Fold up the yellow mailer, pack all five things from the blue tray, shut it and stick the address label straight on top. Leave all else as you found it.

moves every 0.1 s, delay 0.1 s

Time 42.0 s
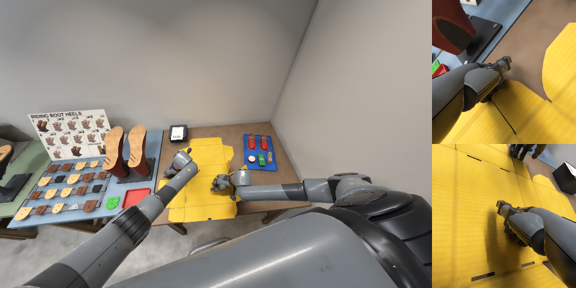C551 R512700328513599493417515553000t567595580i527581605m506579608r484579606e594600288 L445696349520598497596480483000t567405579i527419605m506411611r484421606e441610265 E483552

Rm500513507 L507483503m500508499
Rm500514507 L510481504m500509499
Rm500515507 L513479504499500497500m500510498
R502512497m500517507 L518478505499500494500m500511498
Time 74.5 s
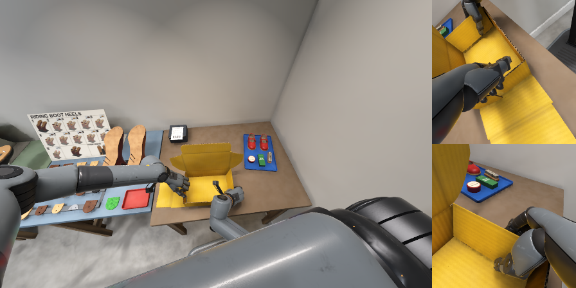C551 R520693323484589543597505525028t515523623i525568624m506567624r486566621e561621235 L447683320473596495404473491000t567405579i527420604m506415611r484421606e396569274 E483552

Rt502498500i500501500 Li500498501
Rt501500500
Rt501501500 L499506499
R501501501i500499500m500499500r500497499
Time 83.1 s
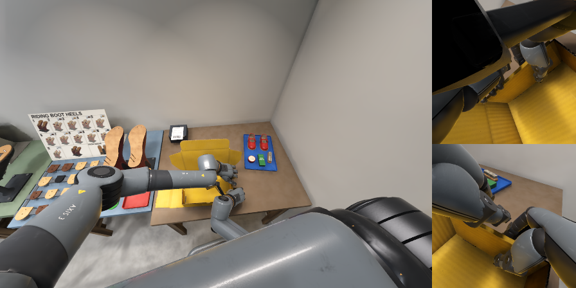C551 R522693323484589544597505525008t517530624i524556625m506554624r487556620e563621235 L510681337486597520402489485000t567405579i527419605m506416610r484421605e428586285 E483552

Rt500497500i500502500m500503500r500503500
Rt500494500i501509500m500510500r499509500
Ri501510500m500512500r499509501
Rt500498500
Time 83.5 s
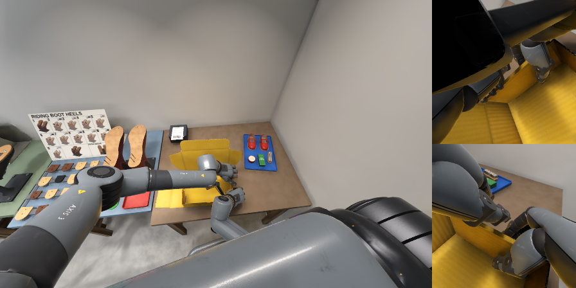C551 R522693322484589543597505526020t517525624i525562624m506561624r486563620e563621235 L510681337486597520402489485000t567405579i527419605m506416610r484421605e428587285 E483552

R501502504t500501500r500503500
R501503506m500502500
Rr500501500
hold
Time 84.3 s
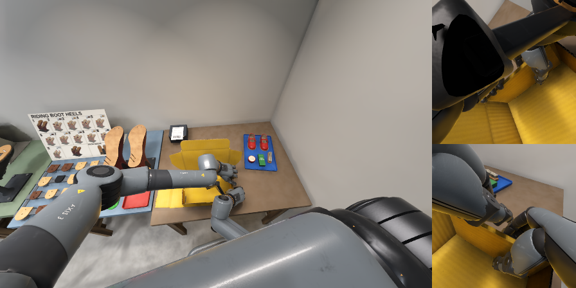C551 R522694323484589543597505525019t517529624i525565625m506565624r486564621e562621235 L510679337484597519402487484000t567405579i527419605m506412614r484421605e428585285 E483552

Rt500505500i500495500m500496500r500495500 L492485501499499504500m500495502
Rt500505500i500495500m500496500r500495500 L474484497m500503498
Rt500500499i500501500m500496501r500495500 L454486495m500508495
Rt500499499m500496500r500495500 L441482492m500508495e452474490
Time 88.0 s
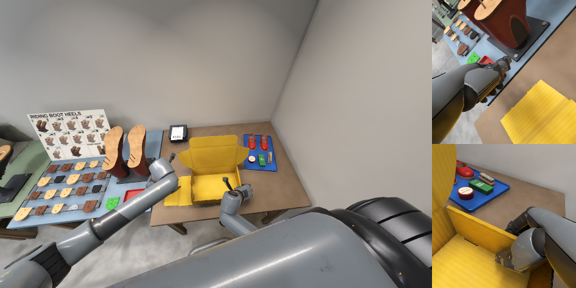C552 R532693326485589543597505523005t517536623i525558624m506557624r487554621e568620234 L436674321524597497596476489000t567405579i527419605m506415611r484421605e402605243 E483552

R500499498
hold
hold
R500499500t502512496i499492497m500497499
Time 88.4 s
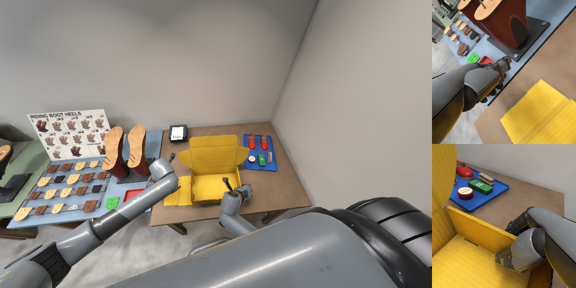C552 R532693326485589543597505524005t517536623i525558624m506557624r487554621e568620234 L436674321524597497596476489000t567405579i527419605m506415611r484421605e402605243 E483552

Rt501505499i500497499m500499500r500499500
R500498500t500499500i500501500m500501500r500501500
Rt500499500i500501500m500501500
R500498499t500499500i500502500m500502500r500502500
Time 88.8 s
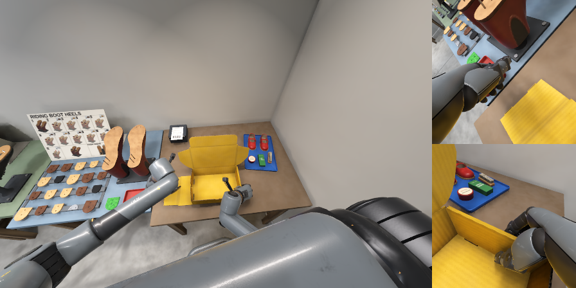C552 R532692326485589543597505524008t517534624i525560625m506558624r487555621e568620234 L436674321524597497596476489000t567405579i527419605m506415611r484421605e402605243 E483552

R500498499t500499500i500502500m500503500r500503500
R500498500t500496500i500505500m500505500r500505500
R500498500t500489499i501511499m500510500r499510499
R500496500t500482499i502518499m500515500r499513500
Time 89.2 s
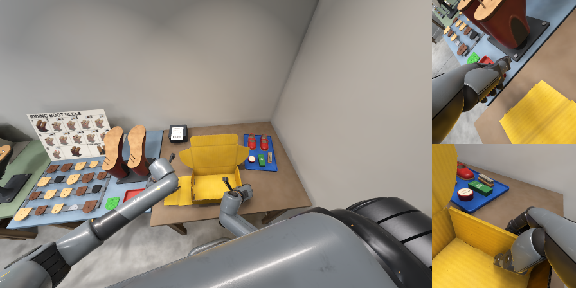C552 R532692325485589543597505523017t517530624i525564625m506562624r486559621e568620233 L436674321524597497596476489000t567405579i527419605m506415611r484421605e402605243 E483552

R500492499t500478498i502520499m500516500r499516500
R501483497t500481498i501510500m500511500r499512501
R501474496t500487498i500502500m500506500r499511500
R501465493t500499500i500498501r499506500e506495489
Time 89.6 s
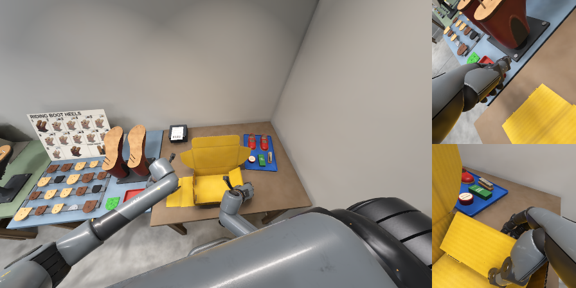C552 R532686325485589543597505524059t517506622i527583624m506580624r485577621e568619232 L436674321524597497596476489000t567405579i527419605m506415611r484421605e402605243 E483552

R499462492499498499500t500507501e508495489
R493471497495488497500t500508502e511496498 Le498498502
R486481504491476495500t500506501i500499500e516498510
R483487507489471494500e518499517
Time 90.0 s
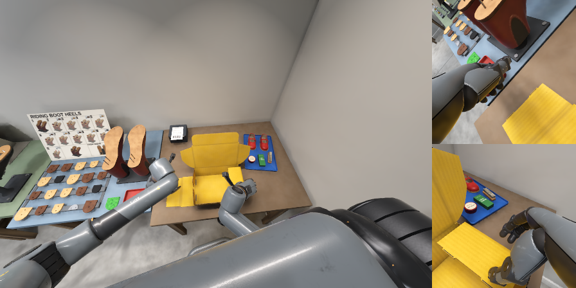C552 R529671323481592534591504541054t517511623i527581625m506581624r484581621e574617230 L436674321524597497596476489000t567405579i527419605m506415611r484421605e402605244 E483552

R483490507488470494500e517500520
R485493506489470494500e517499522
R487494506489469493500e517498525
R489495505489469493500e516497527
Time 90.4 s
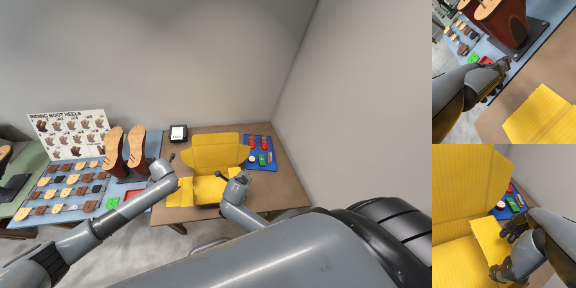C552 R522668325482598508564505577052t517512623i527581625m506581624r484581621e581617240 L436674321524597497596476489000t567405579i527419605m506415611r484421605e401605244 E483552

R490497504488470494500e515497528
R492499504488470494500e514496529 L500500500
R494499504489470494500e514493529
R496500503493469496500
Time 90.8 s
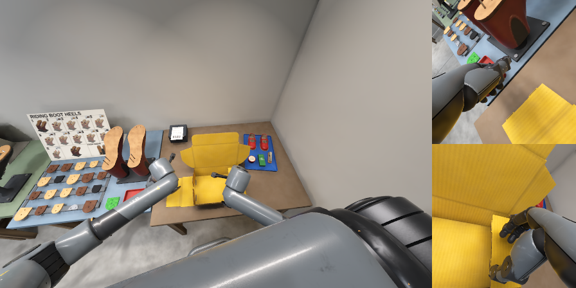C552 R519667325494599485525516596052t517512623i527581625m506581624r484581621e588615252 L436674321524597497596476489000t567405579i527419605m506415611r484421605e401605243 E483552

R498502502496468498500
R500506501498468499500
R501509501500468500500
R501512501500468501500
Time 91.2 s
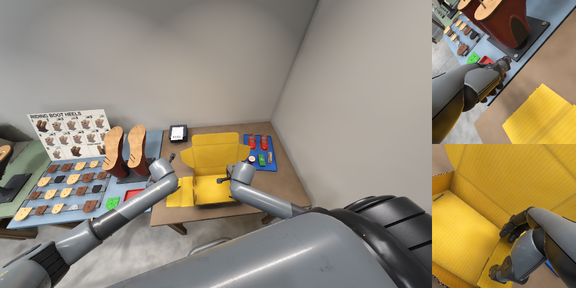C552 R519670326505598481477519595052t517512623i527581625m506581624r484581621e597608260 L436674321524597497596476489000t567405579i527419605m506415611r484421605e401605244 E483552

R501513501500470501500
R502509500500481501500
hold
hold
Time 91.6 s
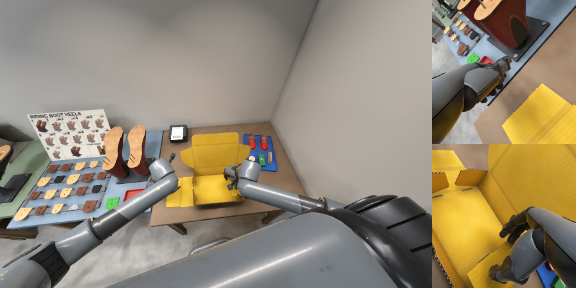C552 R519673326510598483450519585052t517512623i527581625m506581624r484581621e601603265 L436674321524597497596476489000t567405579i527419605m506415611r484421605e401605243 E483552

hold
hold
Ri500501500
Rt516508501i501510500m500504501r500501500
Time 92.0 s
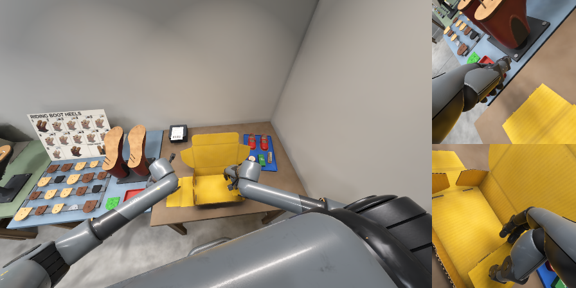C552 R519673326509598483451519585052t517512623i527581625m506581624r484581621e601603265 L436674321524597497596476489000t567405579i527419605m506415611r484421605e401605244 E483552

Rt541528495i503528495m500520502r499511500
Rt552550479i505545484m500545496r497532497
Rt537565462i505543479m500559482r495550485
Rt496567456i503529481m500544481r496544481
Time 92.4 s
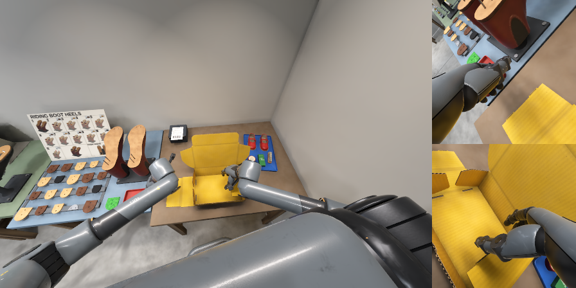C552 R519673326509598483451519585052t568548612i530618616m506615625r482604621e601603265 L436674321524597497596476489000t567405579i527419605m506415611r484421605e401605244 E483552

Rt484544470m500521486r497524485
Rt490516489i501508492m500510491r499512489
Rt497503498i500497502m500502497
Rt502498501i497474512m500483509r501494504
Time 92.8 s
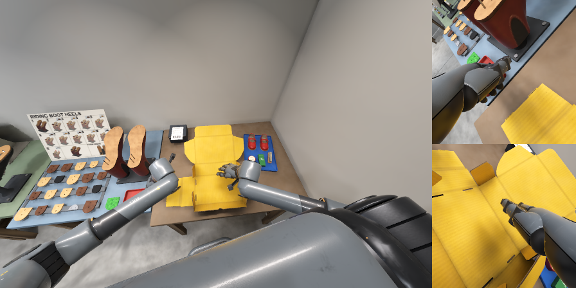C552 R519673326509598483451519585028t563600576i533640599m506649605r479640601e601603265 L436674321524597497596476489000t567405579i527419605m506415611r484421605e401605243 E483552

Rt501497502i495453510m500456514r503468514
Ri496455501m500445505r505448510
Rt504496503i497470493m500458495r504455499
Rr502473494
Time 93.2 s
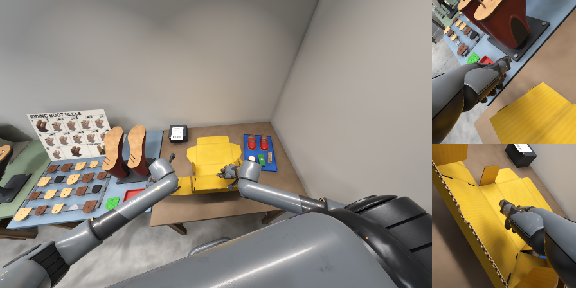C552 R519673326509598483451519585000t564597578i528586607m506592615r483592611e601603265 L436674321524597497596476489000t567405579i527419605m506415611r484421605e401605244 E483552

Rm500493496
Rr500494497
R500498501 L501498500500501500500
R499490503e503496507 L506486502500506500500
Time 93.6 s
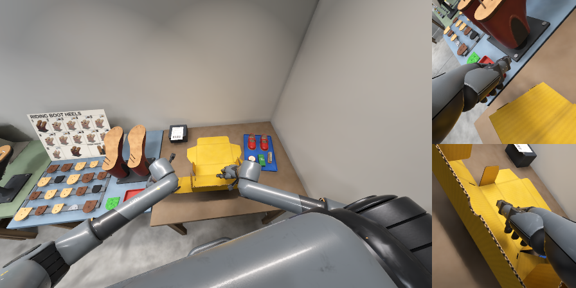C552 R520673326509598483451519585000t567595580i527582605m506585611r484580606e601603265 L436674321524597497596476488000t567405579i527419605m506415611r484421605e401605244 E483552

R498481506 L511473504500511500500
R498476508 L513467504500514501500
R499475509500501500500 L515467504500516501500
R505475512501510500500 L521467505499521500500e493487513
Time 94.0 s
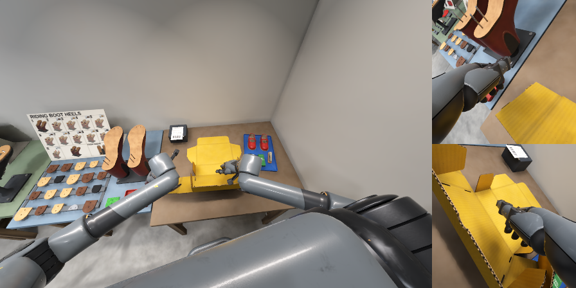C552 R519664330509598483451519585000t567595580i527582605m506585611r484579605e603600269 L441660323522597493592477469000t567405579i527419605m506415611r484421605e399601246 E483552

R510474516501519500500 L528467506498527499500e494485517
R515478518501523500500 L533471506497529499500e499487519
R519484519501523500500 L536477506496530498500e503489521
R519490519502523501500 L538482506495531497500e505490522
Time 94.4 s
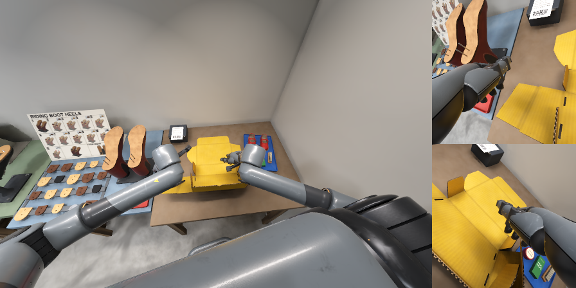C552 R525654337503598483480517597000t567595580i527582605m506585611r484579605e602602268 L455648325517597480571474434000t567405579i527419605m506415611r484421605e398596255 E483552

R517494519504523501500 L538486505495531497500e508491522
R517496520504523501500 L538491505495531497500e510492522
R517497520504522502500 L537497504495530497500e512493520
R516498521505522502500 L538506502495530495500e514497517
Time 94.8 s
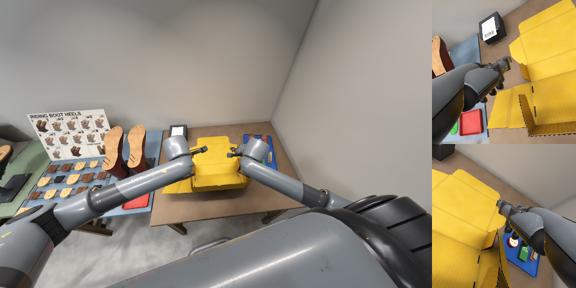C552 R531652345496599487510513599000t567595580i527582605m506585611r484579605e600604266 L469644326509594468538467413000t567405579i527419605m506415611r484421605e401593262 E483552

R515499521505522502500 L539517500495529493500e515500514
R509501517505521503500 L535527500495528493500
R502501512505519504500 L530535500496527494500
R499502510505517505500 L523548499498522494500
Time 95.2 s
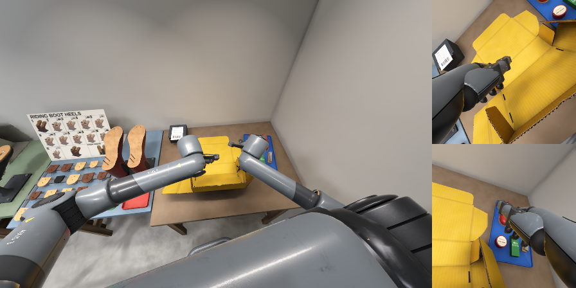C552 R536652354488599498544507589000t567595580i527582605m506585611r484579605e593610265 L486655326499591458489458410000t567405579i527419605m506415611r484421605e410593270 E483552

R499502510505517505500 L516558499499516495500
R498502510505517505500 L508555499499508497500
R498502511505517505500 L502546499
R498503511505517505500e484508503 L499536499
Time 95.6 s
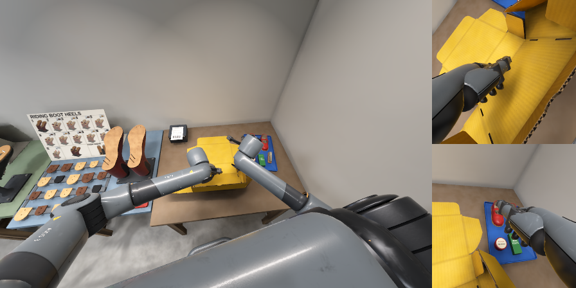C552 R535653359480598510565506575000t567595580i527582605m506585611r484579605e585615264 L491677326496590456473457414000t567405579i527419605m506415611r484421605e418599269 E483552

R497502511505517505500e484507504 L499528498502499499500
R496502512505517506500e482507504 L498521495504500500500
R495502513506517507500e481507504 L498517492506500501500
R493503515506516508500 L497515490508499501500
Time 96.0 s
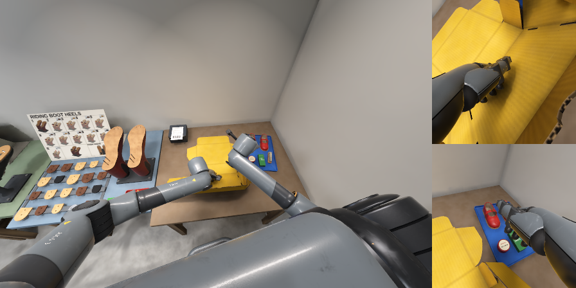C552 R533654365475594523582508556000t567595580i527582605m506585611r484579605e577618266 L491687324496592461473461412000t567405579i527419605m506415611r484421605e420603266 E483552

R491503516506515509500 L497515491509499500500
R488502517506515509500 L497515492509500500500
R486503516505516509500 L497515493509500501500
R485503514505516509500 L497514494508500501500
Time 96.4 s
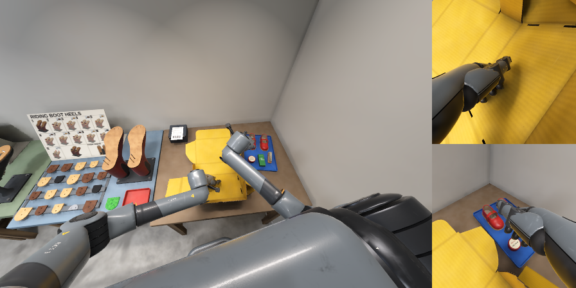C552 R529655372470589535591515540000t567595580i527582605m506585611r484579605e570620268 L490692322496596472474472408000t567405579i527419605m506415611r484421605e418606261 E483552

R485504510506515509500 L497513496507500500500e499506491
R485505505505512507500 L498512497505500500500
R485507501504509505500 L499511497503500501500
R485511497e492501501 L500510499
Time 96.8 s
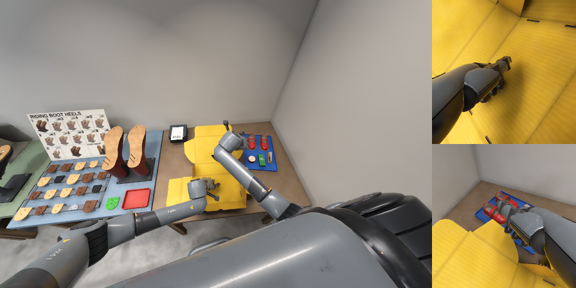C552 R522657376468581549595525520000t567595580i527582605m506585611r484579605e559622270 L489698321495598482474481405000t567405579i527419605m506416610r484421605e419609256 E483552

R485513495e499499503 L499511499500500500500
R491509498500500500500e501499504 L499512498
L499512497m500497503
hold
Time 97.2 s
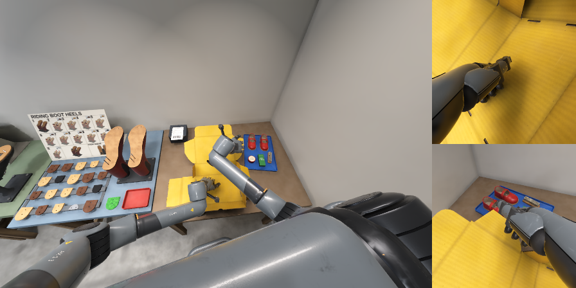C551 R517661375469581550595525519000t567595580i527582605m506585611r484579605e558622272 L489699322495599485474485405000t567405579i527419605m506419607r484421605e420610256 E483552

Lm500494505
Lm500494506
Lm500493506
hold
Lm500493506
R500502503 Lm500492507
Lm500491507
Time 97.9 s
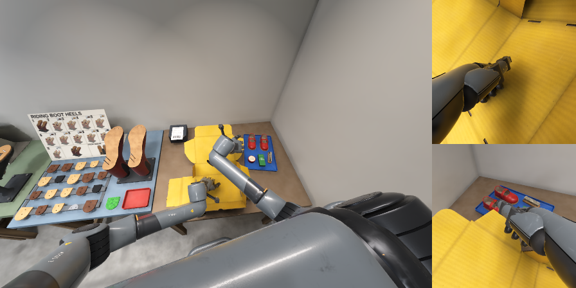C551 R517661375468581550595525520000t567595580i527582605m506585611r484579605e558622272 L489699322496599486474485404000t567405579i527419605m506419608r484421605e419610256 E483552

Lm500490507
R500501502 Lm500489507
Lm500488508
Lm500487508
R503500500498493500500
R507498496496480498500 Lm500486507
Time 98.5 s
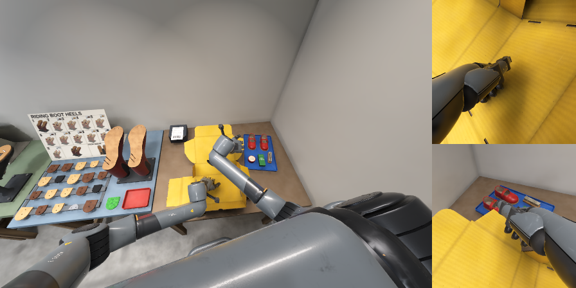C551 R518660375466581548594525523000t567595580i527582605m506585611r484579605e560621272 L489699322496599486474485404000t567405579i527419605m506419610r484421605e420610256 E483552

R510497493494471497500
R511497492493468497500e540491496 Lm500485507
R510498493494467497500e541488500
R509499494494467497500e538485503 Lm500484506
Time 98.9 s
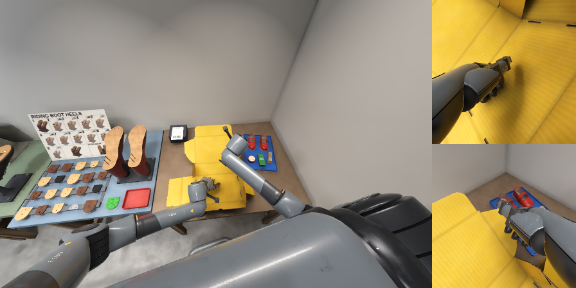C551 R521659371455586525579524557000t567595580i527582605m506585611r484579605e571620270 L489699322495599486475485404000t567405579i527419605m506418610r484421605e419610256 E483552

R509500495493468497500
R509500495493468497500 Lm500484506
R509501496493468497500 Lm500483506
R508502497493468497500
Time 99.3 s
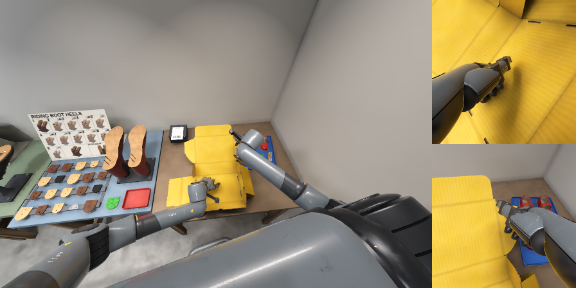C551 R525659366456589491539528588000t567595580i527582605m506585611r484579605e589610274 L489699322495599486475486404000t567405579i527419605m506418610r484421605e419610256 E483552

R507502497494468497500
R507504497494468497500 Lm500483506
R507506497493468497500
R507507497493468496500 Lm500482505
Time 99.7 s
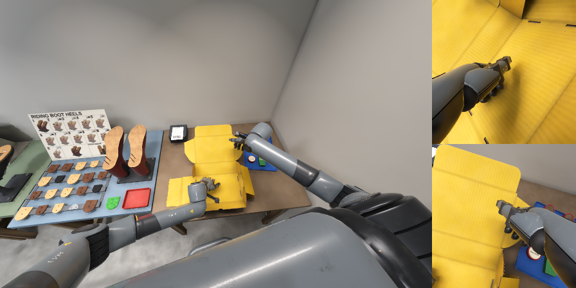C551 R528660362472589465495535593000t567595580i527582605m506585611r484579605e596602282 L489699322495599486475486404000t567405579i527419605m506417610r484421605e419610256 E483552

R507508497493468496500
R506510497493468497500
R506511497493468497500
R506512498494468497500 L499513499
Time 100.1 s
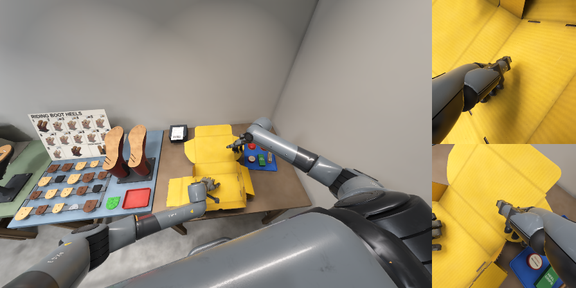C551 R532663359499586449455545577000t567595580i527582605m506585611r484579605e595597292 L489699322495599486475486404000t567405579i527419605m506417610r484421605e419610256 E483552

R506513498494468497500 Lm500482505
R505515497493468497500
R503512498495475497500
R502506501498488499500
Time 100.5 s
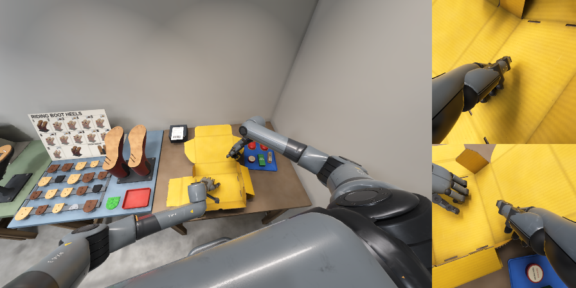C551 R535668356524581447430553549000t567595580i527582605m506585611r484579605e590595299 L489699322495599486475486404000t567405579i527419605m506417610r484421605e419610256 E483552

hold
hold
hold
hold
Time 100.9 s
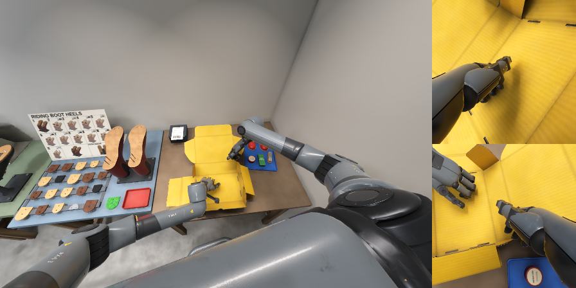C551 R535668356528581448428553544000t567595580i527582605m506585611r484579605e588595301 L489699322496599486475486404000t567405579i527419605m506417609r484421605e419610256 E483552

hold
R500503504
hold
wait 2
R500513500
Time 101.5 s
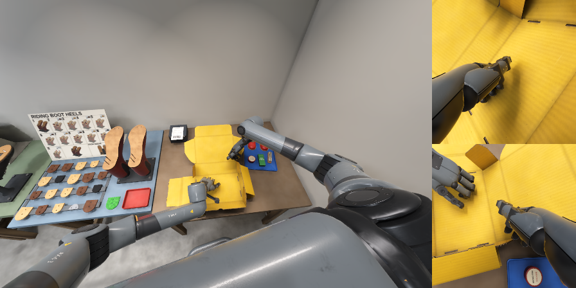C551 R535669356528581448428553544000t567595580i527582605m506585611r484579605e588595301 L489699322496599486475486404000t567405579i527419605m506417609r484421605e419610256 E483552

R500524497499500499500 Lm500482506
R500524496
R500517496500500500500
R501509490504500501500
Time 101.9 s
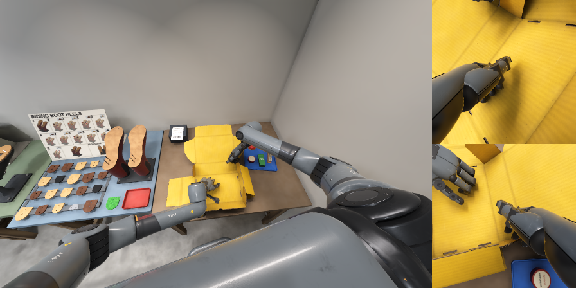C551 R535677354528580448428554544000t567595580i527582605m506585611r484579605e586598299 L489699322496599486475486404000t567405579i527419605m506417609r484421605e419610256 E483552

R502503484508500501500
R502501482509500501500
R500502481509500501500
R500504482509500501500r500500501
